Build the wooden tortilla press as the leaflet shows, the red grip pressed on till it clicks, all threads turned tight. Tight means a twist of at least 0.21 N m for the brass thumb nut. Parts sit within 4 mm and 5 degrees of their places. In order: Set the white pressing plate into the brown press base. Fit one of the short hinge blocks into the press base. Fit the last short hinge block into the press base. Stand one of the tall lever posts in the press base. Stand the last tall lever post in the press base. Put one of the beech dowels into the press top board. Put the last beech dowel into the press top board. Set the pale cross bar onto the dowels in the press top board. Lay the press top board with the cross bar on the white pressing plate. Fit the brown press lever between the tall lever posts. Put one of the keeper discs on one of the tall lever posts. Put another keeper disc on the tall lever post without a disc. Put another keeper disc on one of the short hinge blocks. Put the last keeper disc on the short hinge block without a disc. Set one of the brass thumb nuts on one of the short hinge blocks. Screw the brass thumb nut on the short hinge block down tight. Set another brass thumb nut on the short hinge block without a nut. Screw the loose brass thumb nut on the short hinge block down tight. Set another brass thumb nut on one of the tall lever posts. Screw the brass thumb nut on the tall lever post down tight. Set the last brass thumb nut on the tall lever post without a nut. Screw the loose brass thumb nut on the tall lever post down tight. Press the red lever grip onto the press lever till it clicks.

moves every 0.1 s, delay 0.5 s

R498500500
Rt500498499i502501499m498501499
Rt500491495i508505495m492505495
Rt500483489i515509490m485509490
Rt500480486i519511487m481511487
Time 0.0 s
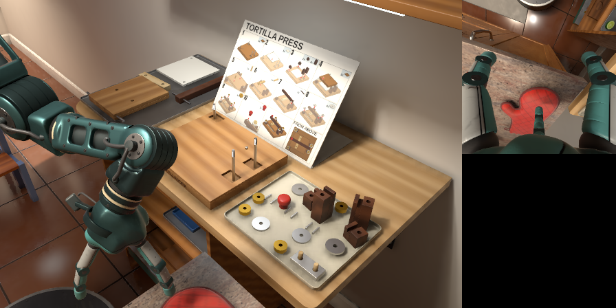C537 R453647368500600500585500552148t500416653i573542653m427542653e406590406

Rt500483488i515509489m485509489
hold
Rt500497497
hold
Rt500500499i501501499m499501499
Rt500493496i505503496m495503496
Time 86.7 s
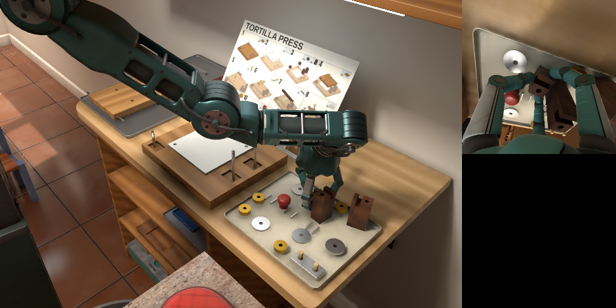C537 R546672439499600500552501415035t500484650i526515653m473515653e487601420

R493481499e513465506
R495474499e513459506
R494474499e513461506
R494478500i476487489m524487489e514461506
R494486500t500506497i476487489m524487489e514468506
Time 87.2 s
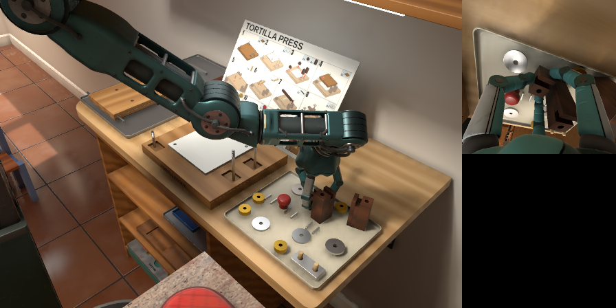C537 R546671439499600500552501415034t500484650i526515653m473515653e486601420

Ri476487489m524487489
Ri476487489m524487489
R494498499i476487489m524488489
Ri476488488m524488489
Ri476488488m524488489
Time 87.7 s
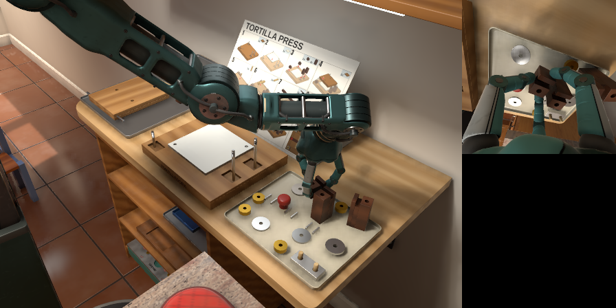C537 R546661439499600500552501415034t500484650i526515653m473515653e486591420

R495499503500496496500i476488489m524488489
R495503508501489491500i476488489m524488489
R494507515502481484500i476488489m524488489
R494508521502475479500i476488489m524488489
R491507526502470477500t500506498i476488489m524488489
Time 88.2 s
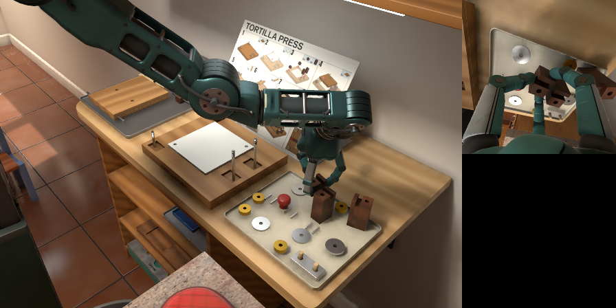C537 R546661439499600500552501415034t500484650i526515653m473515653e486590420

R488505528502468477500i476488489m524488489
R483501529502467478500i476488489m524488489
R479497530502466478500t500506497i476488489m524488489
R481490534501465478500i476488489m525488489
R486484539500465479500i476488489m525488489
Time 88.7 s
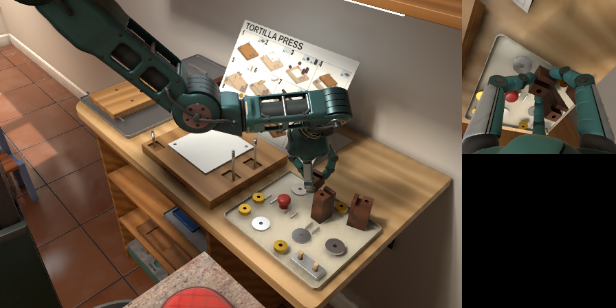C537 R546664446523597506574487434034t500484650i526515653m473515653e478599423

R491478543498466481500i476488489m525488489
R492476543497468482500i476489489m525488489
R490475543497468483500i475489489m525488489
R486476542497468483500i475489489m525488489
R482476540497469483500i475489489m525488489
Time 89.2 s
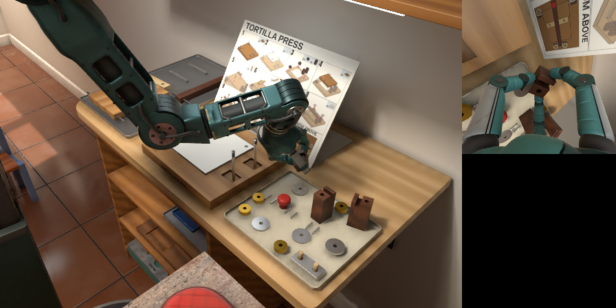C537 R539661464549582531587454484034t500484650i526515653m473515653e459612427

R478476539497469484500i475489489m525488489
R475476537496469484500i475489489m525488489
R472477536495468483500i475489489m525488489
R469479534495468483500t500505498i475489489m525488489
R467479532494467483500i475489489m525488489
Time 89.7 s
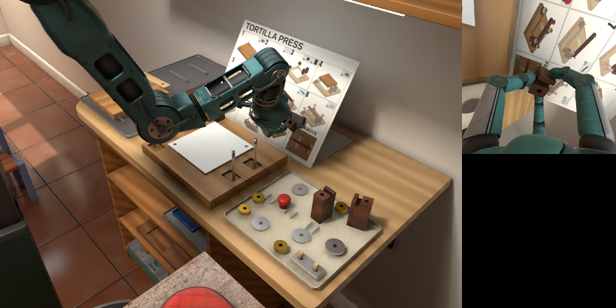C537 R534649487547569555563430533034t500484650i526515653m473515653e455613433

R464479528494467483500i475489489m525489489
R461479526493467483500i475489488m525489488
R458481523492466482500i475489488m525489488
R456481520491465481500i475489489m525489489
R454481516490464481500i475489489m525489489
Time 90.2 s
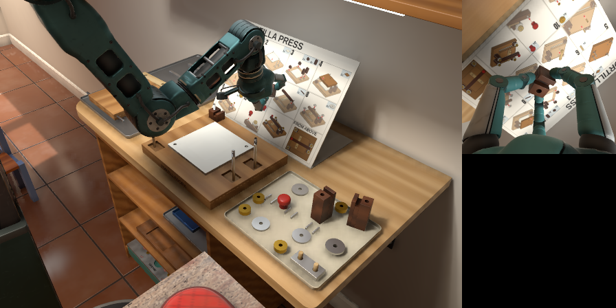C537 R520637507529563572512423562034t500484650i526515653m473515653e451613440

R452481512490463480500i475489489m525489489
R452483507489463479500i475489489m525489489
R451487501487463478500i475489489m525489489
R454500493487466481500i475489489m525489489
R458517487488470487500i475490489m525489489
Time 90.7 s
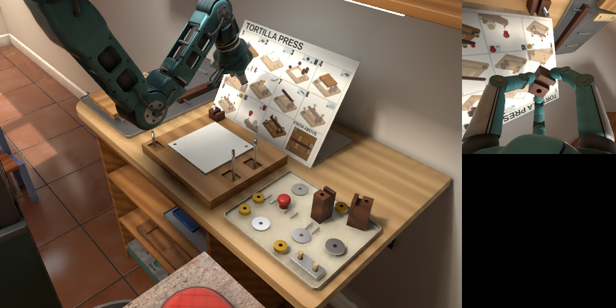C537 R498626520505569573449439561034t500484650i526515653m473515653e446613446

R462529481488474491500i475490489m525489489
R465532478488475492500i475490489m525489489
R467532475488475492500i475490489m525489489
R468532473487474492500i475490489m525489489
R469531470487473491500i474490489m525489489
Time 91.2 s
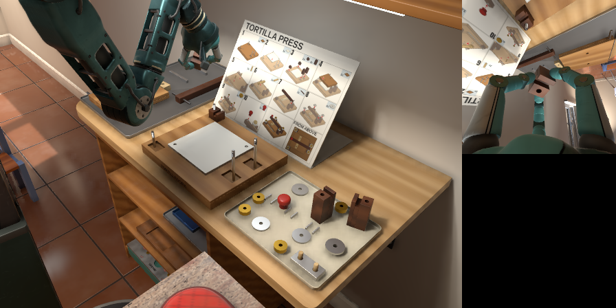C537 R474622521491584554406475523034t500484650i526515653m473515653e437614450

R471530467487471490500i474490489m525489489
R474527465487472490500i474490489m525489489
R478524466488473491500i474490488m525489488
R484519472490478492500i474490488m525489488
R490513480493485494500i474490488m526489488
